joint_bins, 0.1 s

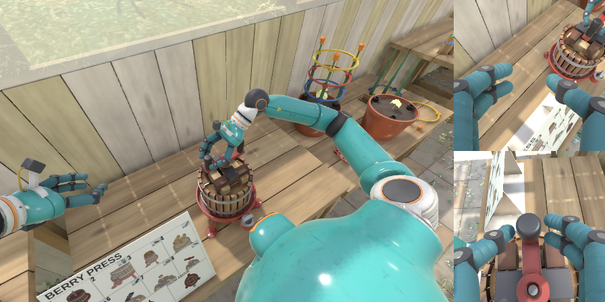R joints 73 50 -41 106 -79 68 -114, 448 3 371, 1 73 -68, 100 -1 1, 32, tips 0 -25 146, 12 24 147, -12 24 146. L joints 61 113 -36 112 -41 51 -123, 446 303 493, 50 -59 -64, -77 -64 -1, 37, tips 0 28 145, 12 -26 146, -12 -26 146. Torso joints 477. Base. Camera 58 182 905, 55 -35 -75, -55 -84 -1

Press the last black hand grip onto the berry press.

130 131 131 128 132 131 129 67 128 128 128 128 128 128 128 128 128 128 128 128 128 128 128 128 75 128 128 128 128 128 128 128 128 128 128 128 128 128
